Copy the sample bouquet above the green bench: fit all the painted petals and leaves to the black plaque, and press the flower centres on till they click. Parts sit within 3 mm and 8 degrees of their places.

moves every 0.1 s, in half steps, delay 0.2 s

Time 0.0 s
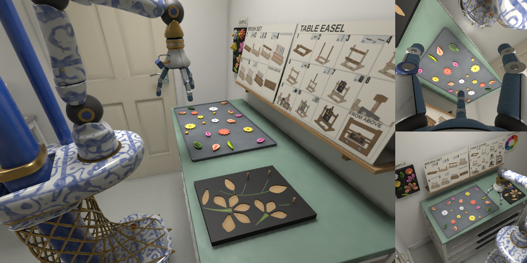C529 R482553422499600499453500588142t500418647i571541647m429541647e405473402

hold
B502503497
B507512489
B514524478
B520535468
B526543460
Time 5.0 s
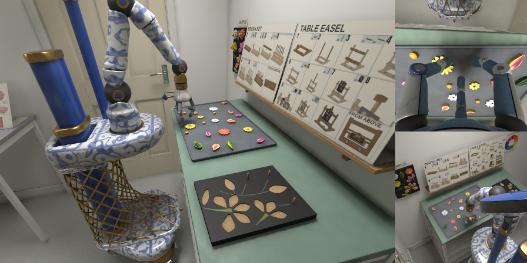C529 R477605482500600499528501596044t500470646i526515646m474515646e432477461

R500504500
hold
hold
R500500500
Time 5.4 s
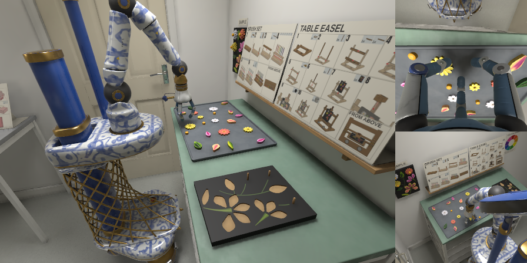C529 R477606482500600500528501596044t500470646i526515646m474515646e433477461

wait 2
R497514499
R496528499
R497532499
R499528498
R499518498
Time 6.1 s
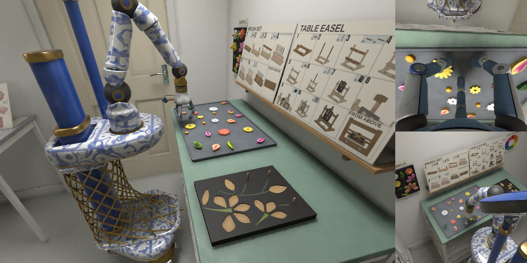C529 R477609482499600500528501596044t500470646i526515646m474515646e436478463

hold
hold
hold
hold
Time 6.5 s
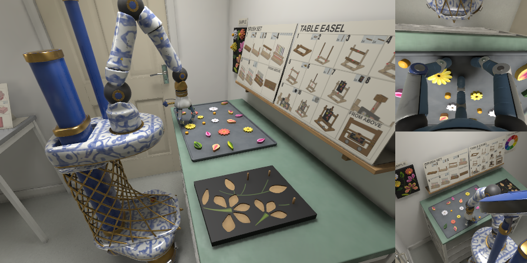C529 R477613481499600500528501596044t500470646i526515646m474515646e439479464

R496500499
R491500499
R486498496
R482500496
R477500495
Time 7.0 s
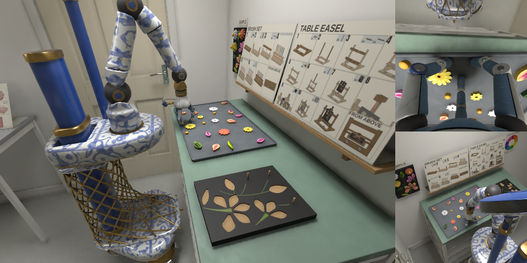C529 R476613481500600500528500596044t500470646i526515646m474515646e439479464

R477500495
R481500494t500499500
R483500495
R486500496t500498501
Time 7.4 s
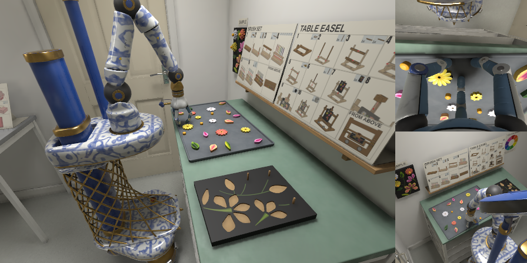C529 R471613480500600500528500596043t500471646i525515646m474515646e436478463

R490500497i501500501
R497500499
R503498501i501500500
hold
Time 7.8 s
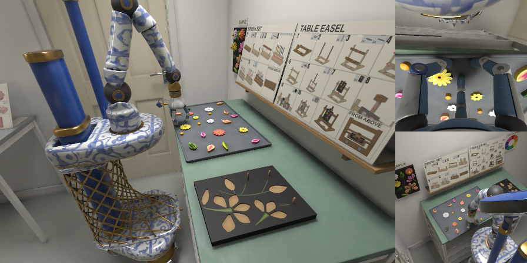C529 R469613480500600500528500596043t500471646i526515646m474515646e434477463

hold
R502500499t500500499
hold
Rt500501500
hold
R500490500i499500500m501500500
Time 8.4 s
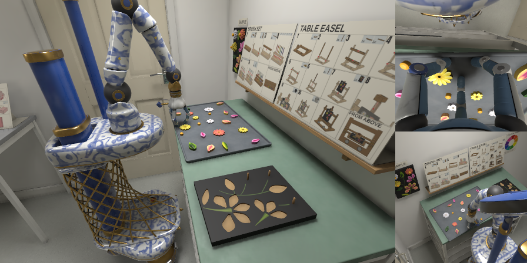C529 R469612480500600500528501596045t500469646i526515647m474515646e435478463

R501476502498498501500t500504499i494497499m505497499
R510464511498496501500t500503500i498499500m501499500
R524456526500492500500t500503499i498499499m502499499
R541460543500486500500t500500501i501500500m500500501
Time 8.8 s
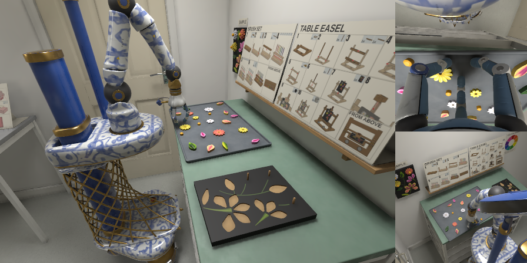C529 R470609480500600499527501596039t500472646i524514646m477514646e432477462

R559474564500478500500t500499500
R572488579500474500500
R578496585500472500500i500500501
R582498588502470499500
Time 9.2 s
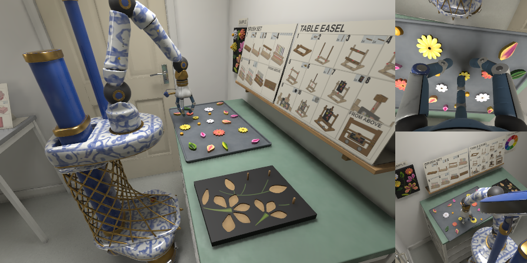C529 R480602491500600499515502599039t500473647i524514646m477513647e432477463

R584500589502470499500
R584500589502470499500
R582500590502470499500
R580500589501470497500
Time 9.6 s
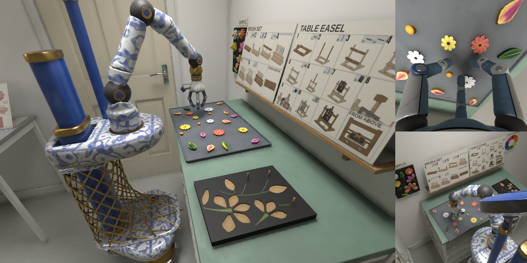C529 R498602511499600498492502600039t500472646i524514647m477513647e447485472

R578500585501472497500
R574500578503474497500e548562545
R567500570503476497500e541562543
R558500562502478499500
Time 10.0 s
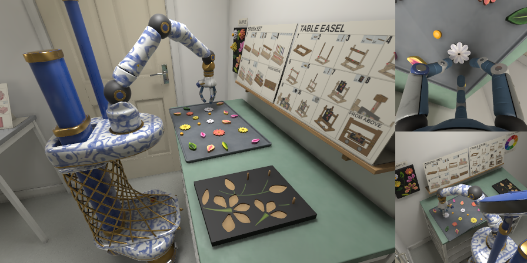C529 R515602530499600498471502596039t500472646i524514647m477513647e461497482

R550504552502482499500
R542506540501486497500
R530508532501488497500
R521508522
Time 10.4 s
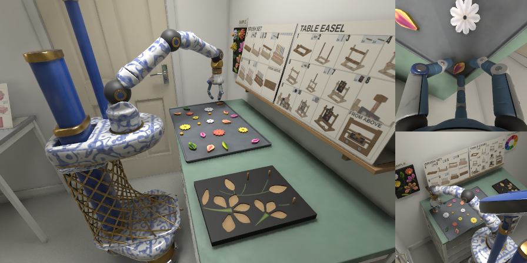C529 R528602542499600498457501590039t500472646i524514647m477513647e469512491

R512508511501498497500
R505508502501498497500
R501506502
hold
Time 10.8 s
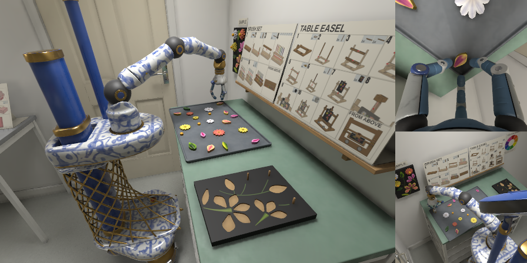C529 R531604546500600499453501588039t500472646i524514647m477513647e472520495

hold
R499500498
hold
hold
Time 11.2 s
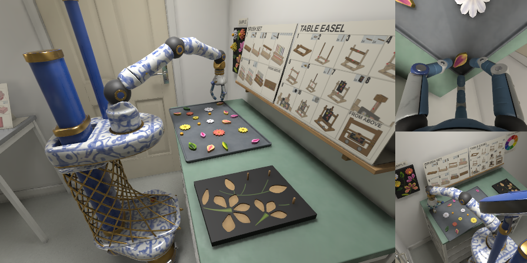C529 R531605547500600499452501588039t500472646i524514647m477513647e472520495

hold
R500508500501502502500
R497516499501506502500
R497526499
R498530501
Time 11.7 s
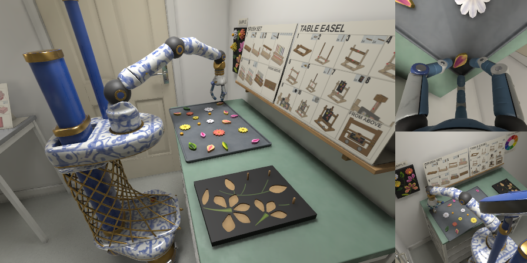C529 R531605546500600499453501588039t500472646i524514647m477513647e473520495

R500528500
R500522500
R500512500
hold
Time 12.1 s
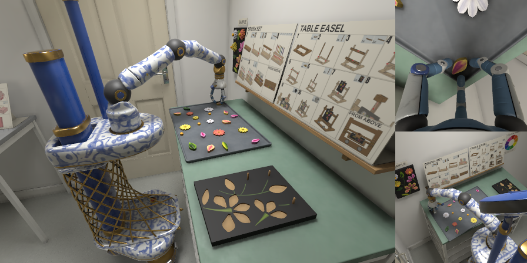C529 R531612547499600499455500589039t500472646i524514647m477513647e474522495

hold
hold
Rt500505500i495497500m505497500
hold
Rt500505500i495497499m505497499
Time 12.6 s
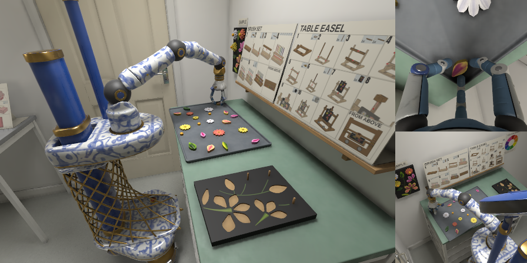C529 R531613547499600499455500589038t500472646i524513647m477513647e474523495

Rt500505500i495497499m505497499
Rt500499500i497499500m501500500
Rt500502499i496498499m504498499
Ri497498498
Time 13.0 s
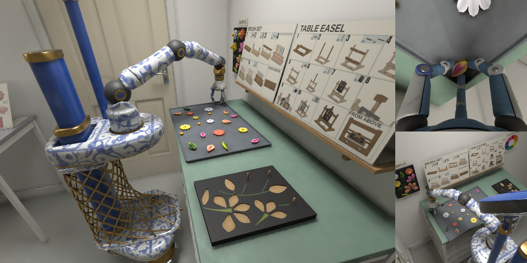C529 R531613547499600499455500589028t500477647i519511647m481511647e474523495

Rt500504498m504497498
Rt500504499i498498499m502497499
hold
hold
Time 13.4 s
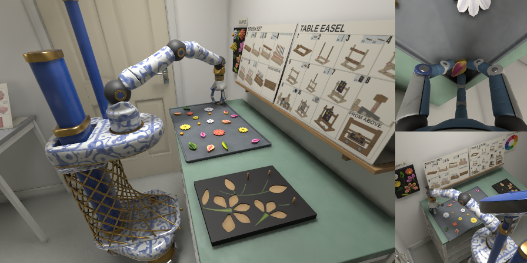C529 R531613547499600499455500589026t500477646i517511646m483511647e474523495

R499484496
R499468490500504500500
R499458473500510500500
R498460452500516500500i499497500
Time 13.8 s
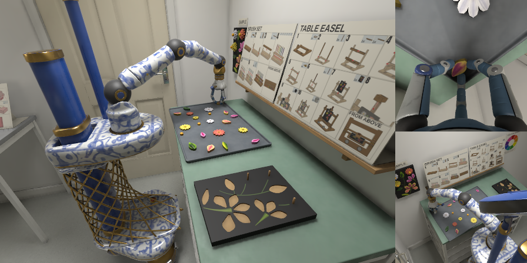C529 R531610546500600499456500590027t500477647i517511646m483510647e473521494

R496470423500524500500
R495482400501532502500
R494492387501538502500
R496498381498540501500
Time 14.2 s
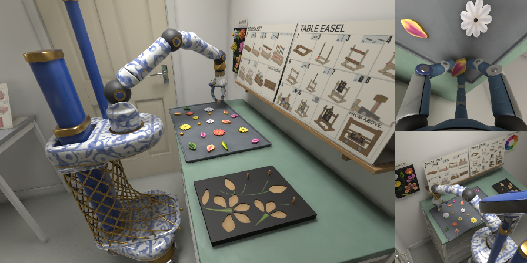C529 R530604533500600500469500595027t500477647i518510647m483510647e471511488

R496500379498540501500
R495500377501542502500
R495500377501540502500
R496500379498540501500
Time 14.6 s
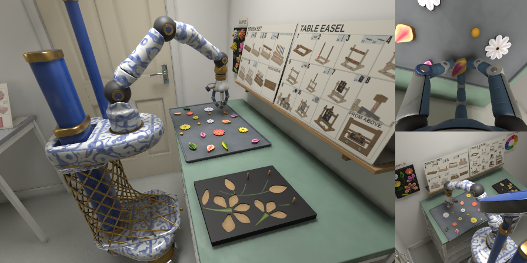C529 R529603507500600500499500600027t500477647i518510647m483510647e467500475

R496500379498540501500
R494498379499540503500
R496498379499540503500
R496500379498542501500
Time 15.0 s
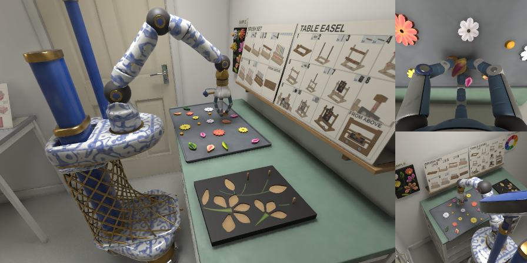C529 R528603480500600500530500595027t500477647i518510647m483510647e464493464

R496500379498540501500e493492468
R495500377500540500500
R494500379500540500500
R496500379498540501500
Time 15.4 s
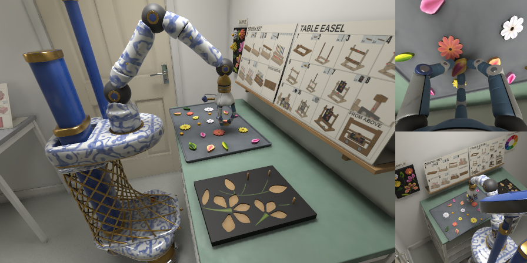C529 R527603453500600500558500582027t500477647i518510647m483510647e462491456

R496500379498540501500
R495500377498540501500
R496498379500540500500
R494500379500542500500
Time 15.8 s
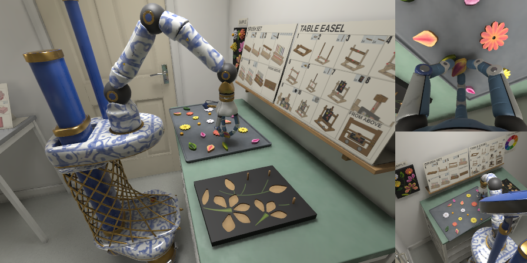C529 R526603426499600500580500560027t500477647i518510647m483510647e463492446

R495500377497542499500
R496500379497540499500
R496498379499540498500
R494498379500540500500
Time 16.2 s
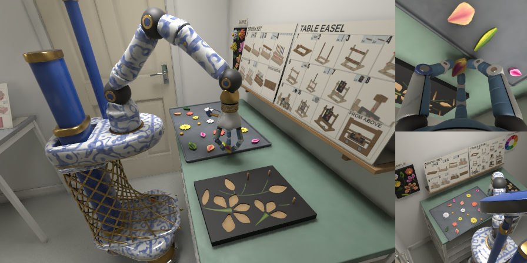C529 R525603396499600500596501528027t500477647i518510647m483510647e466497433

R495500383500538500500
R494500387497536499500
R496500398497534499500
R495500408497530499500
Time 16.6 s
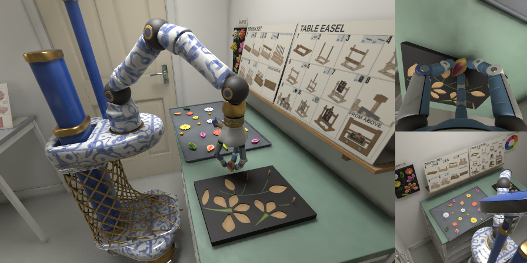C529 R524603373499600501600501503027t500477647i518510647m483510647e469504424

R496502423499526498500
R496504436499522498500
R497506448497518499500
R499508462497512499500
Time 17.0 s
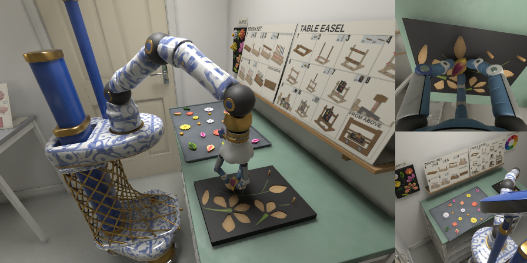C529 R523603354499600500598501480027t500477647i518510647m483510647e471514413

R501508478500506500500
R499508490500504500500
R499506496
hold
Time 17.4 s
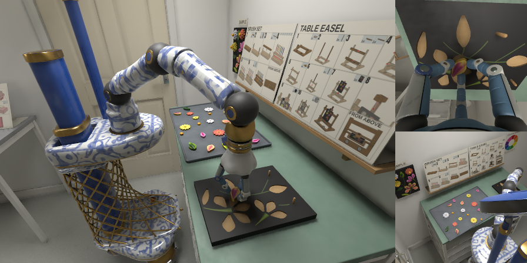C529 R523605347499600500596501473027t500477647i518510647m483510647e472520407

R501502502
hold
R500500500
hold
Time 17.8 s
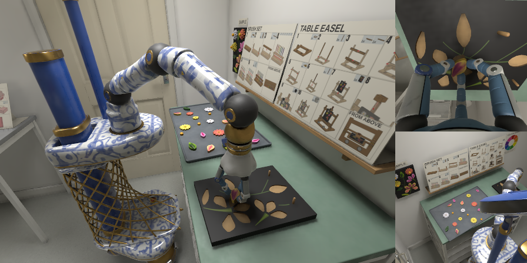C529 R523606347500600500596500472027t500477647i518510647m483510647e472521407

R500500500
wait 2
R497502499500506500500
R493508498500512500500
R496512499
R498514501500504500500
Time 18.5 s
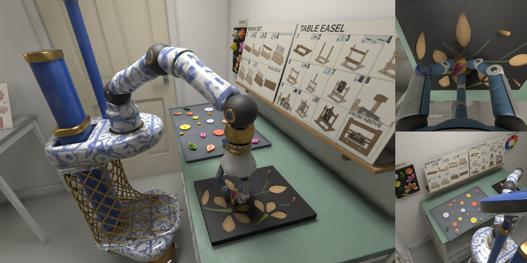C529 R522607347500600500595500469027t500477647i518510647m483510647e472521407

R500512500
R500508500
R500506500
hold
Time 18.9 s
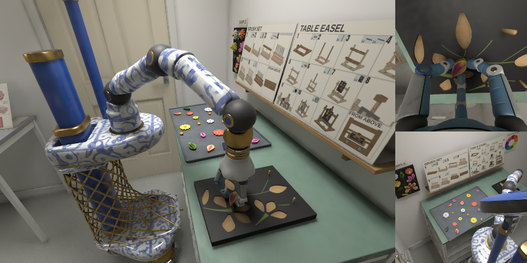C529 R522609347499600500594500466027t500477647i518510647m483510647e472521407

hold
R500500500
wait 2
Rt500502499i499499499m500499499
Rt500500499i499500500m500500501
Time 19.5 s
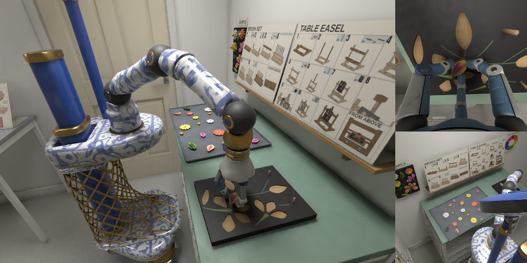C529 R522610347500600500594500466027t500477647i518510647m483510647e472522407

Rt500499500i501501500m499500500
Rt500498500i502501500m499501500
Rt500498500i503501500m498501499
Rt500497500i503501500m497502500
Rt500499500i504502500m496502500
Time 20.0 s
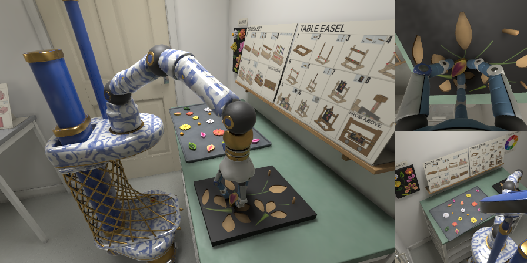C529 R522610347500600500594500466029t500475647i519511647m482511647e472522407

Rt500501500
hold
Ri500500499
hold
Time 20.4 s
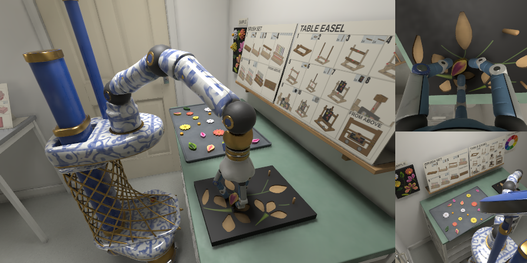C529 R522610347500600500594500466036t500474647i523513647m478513647e472522406

R500500500i499500500
hold
R499492503t500498500i502501500m498501500
R498476507i502501500
R493468524
R489470546e496450544
R483478572500502500500
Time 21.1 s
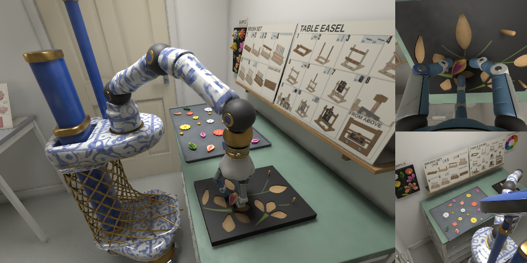C529 R521607348500600500594500466039t500473647i524514647m476514647e471518409

R477488593501504502500
R472494607501504502500
R470498614501504502500
R468500621501504502500
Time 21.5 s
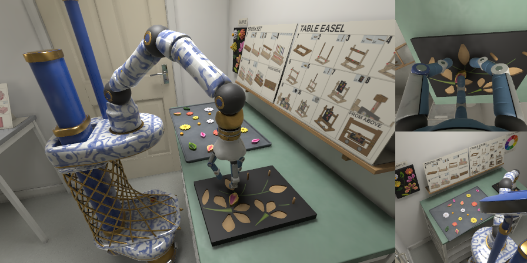C529 R518603362500600499594500465040t500472647i524514647m476514647e470507419

R468500621503504501500
R469500623503504501500
R470500621501504502500
R470500621501504502500
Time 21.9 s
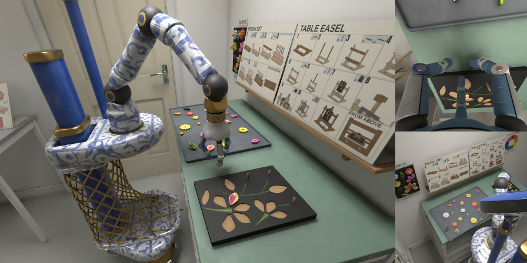C529 R511603388500600499592499462040t500472647i524514647m476514647e462493435

R470500621503504503500
R470500621503504503500
R468500621
R468500621501504502500
